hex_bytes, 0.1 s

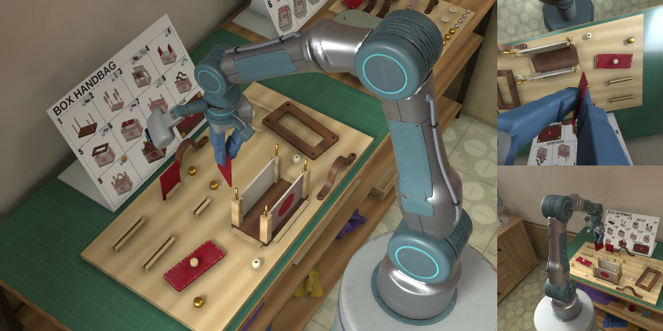R -55 1152 999, -1 100 1, -90 0 -45, 3. Camera 1404, 0 76 65, 100 0 0

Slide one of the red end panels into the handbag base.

8BE7B08298157EF6C8FFF
